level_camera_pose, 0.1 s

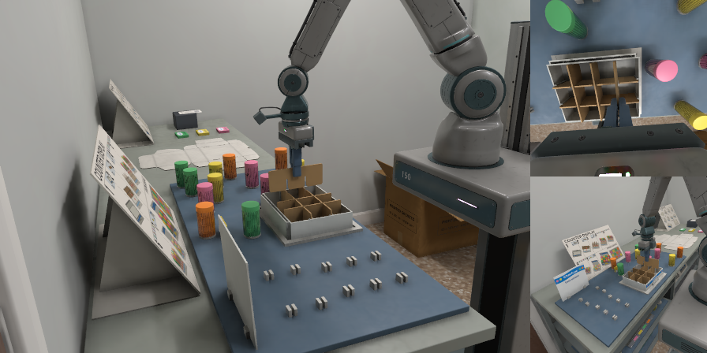R 61 342 1037, 0 100 0, -32 0 95, 2. Camera 467, -2 32 95, 100 5 0
R515586509500600500468500595002

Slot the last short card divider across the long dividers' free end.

R515587509500600500469500595000
